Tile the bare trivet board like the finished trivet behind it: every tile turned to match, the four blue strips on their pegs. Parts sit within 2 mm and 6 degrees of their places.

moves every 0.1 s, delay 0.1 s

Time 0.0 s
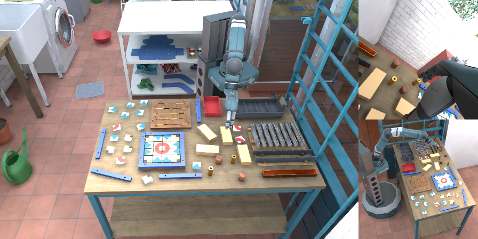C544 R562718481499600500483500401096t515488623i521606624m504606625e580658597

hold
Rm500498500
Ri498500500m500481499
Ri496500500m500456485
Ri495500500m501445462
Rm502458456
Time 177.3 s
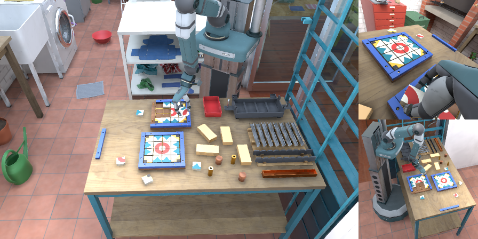C544 R504746525527592472407517466023t515520625i515570625m507544565e506607542

R453511544504519498500
R458513545504518497500
R468515539503514498500
R477515530502510499500
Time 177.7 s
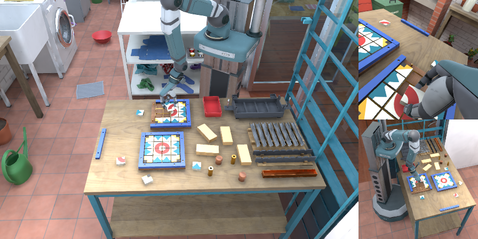C544 R487751542523593470403522491023t515520625i515570625m507544565e491610555

R487510517501506499500
R495504507
hold
hold
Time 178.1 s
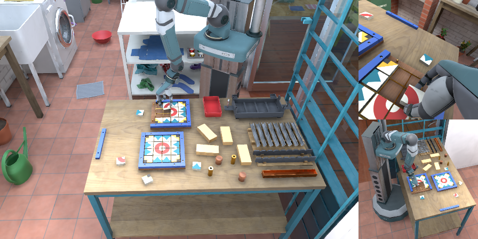C544 R484754546522593470403523497023t515520625i515570625m507544565e488613558

R499500501
hold
hold
R499500501
hold
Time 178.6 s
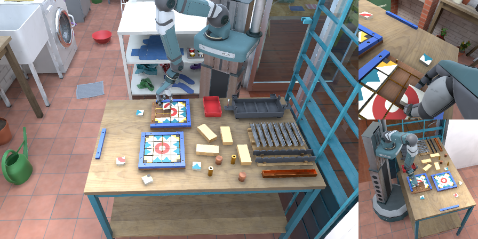C544 R483754546522593470403522497023t515520625i515570625m507544565e488613558

R500500500500500500500
R500500500
hold
R500501498499500500500
R501503493498501500500
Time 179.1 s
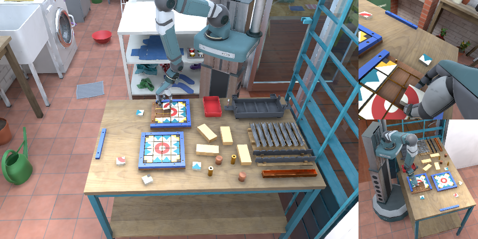C544 R483754546522593470403522497023t515520625i515570625m507544565e488613558

R501505492497501501500
R501506496
R500507499
R499507500
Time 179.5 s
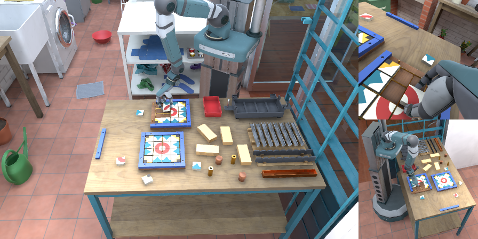C544 R483757544521592467402521497023t515520625i515570625m507544565e487617556

R500506500
hold
hold
hold
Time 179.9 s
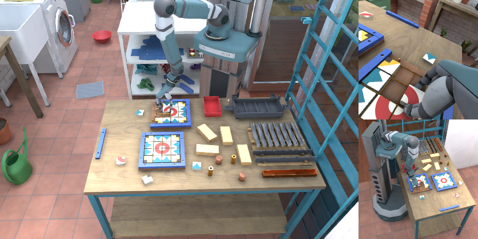C544 R483758544521592467402521497023t515520625i515570625m507544565e487618556

Rt502508499i500493499
hold
R501499500
hold
hold
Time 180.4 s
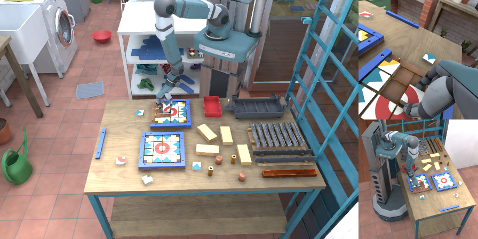C544 R484758544521592467402521497023t516520625i514571626m507544565e487618556

hold
R500501500t500504499i501496499
Rt499500500i500499500
Rt500498500i500502500
R499499499t500496500i500504500
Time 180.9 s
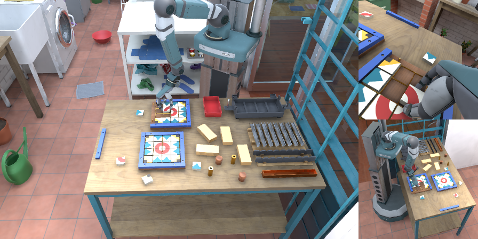C544 R484758544521592467402521497024t516519625i514572626m507544565e487618556

R495490492t500490500i500512500m500500502
R490482483499498501500t500490500i501512500m500499505
R482483469497497502500t500494500i501508500m500500506
R474490455496496503500t499499500m500500506
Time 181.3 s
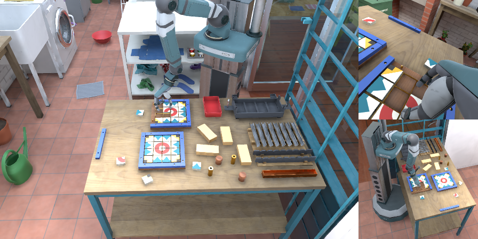C544 R481754539521592466402520495038t516510625i515583626m507544568e489614555

R469495447496496504500m500500505
R468497446495496504500i500499500
R469498447495497504500
R469499448495497504500
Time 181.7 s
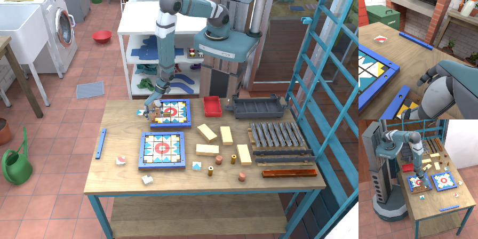C544 R466751514518590461402514488038t515510625i515583626m507544574e494614549

R469501448495498504500
R468502447495498503500
R469502448495498503500
R469503449494499504500
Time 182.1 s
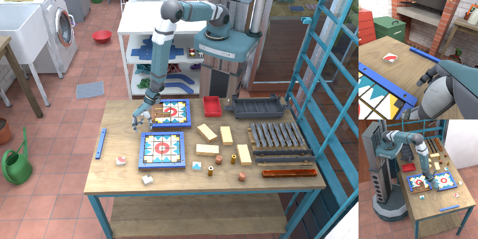C544 R453752491516588456402509484038t515510625i515583626m507544574e495622543

R469504448494499504500
R468506448494499503500
R468507449495500503500
R470509452495500503500
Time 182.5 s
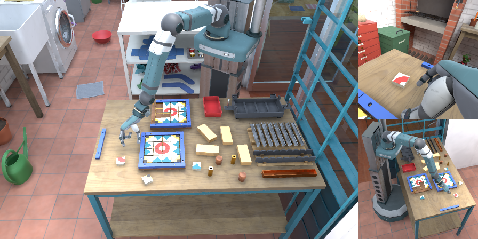C544 R440754468513585449402504482038t515510625i515583626m507544574e495637539

R475512462495500503500
R482513473496500502500
R490509487
R496503497
